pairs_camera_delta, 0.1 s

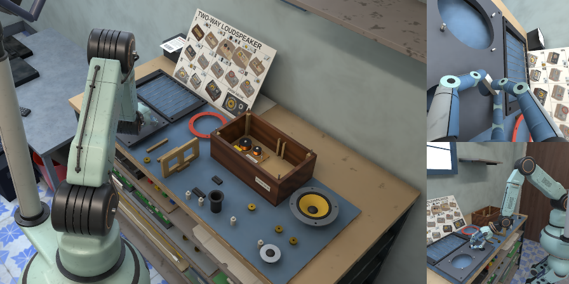R -256 -106 1626, 3 -19 98, 88 -47 -11, 31, tips 0 -32 146, -4 -3 140, -29 16 147. Base. Camera 1115, 0 -72 -70

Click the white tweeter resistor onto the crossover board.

position x=+0 y=+2 z=+2 grip=-15 thumb thumb_x=+0 thumb_y=+9 thumb_z=-3 index index_x=+0 index_y=+0 index_z=+0 middle middle_x=+9 middle_y=-9 middle_z=-4
